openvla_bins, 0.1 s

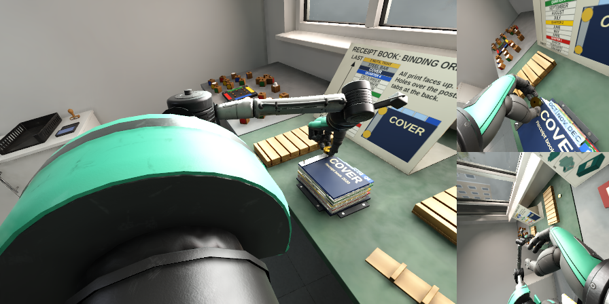R 375 97 -55, -59 -60 55, 66 4 75, 19, tips 15 30 124, 24 64 125, 6 64 125, -10 40 66, -22 39 59. L 289 -9 606, 17 78 60, 9 59 -80, 19, tips 15 -30 124, 23 -65 125, 6 -64 125, -10 -40 65, -21 -39 59. Base. Head 73 34. Camera 1249, -18 -78 -60

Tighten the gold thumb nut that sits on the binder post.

128 128 128 128 128 128 50 128 128 128 128 128 128 128 128 128 128 128 128 128 128 128 128 128 128 129 131 130 6 128 127 128 128 129 128 128 129 128 128 128 128 128 128 128 128 128 128 128 128
